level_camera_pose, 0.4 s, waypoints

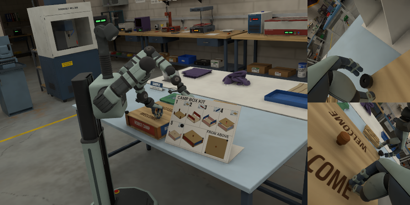R -46 709 1662, 1 100 0, 86 -1 51, 0, tips 9 35 101, 19 39 104, 4 43 104, -9 35 51. L 167 690 1736, -1 100 0, -80 -1 60, 46, tips 13 -10 104, 20 -68 105, 6 -69 105, -8 -34 55. Base. Camera 1613, -3 34 94, 99 10 0
R489677666501600500586499551000t500500500i500500500m500500500r500500500 L542673684499600500420499560046t500500500i500500500m500500500r500500500 B500500500

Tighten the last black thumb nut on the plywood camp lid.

R488678665500600500586500551000t499501499i500501500 L542672684499600500401499484047
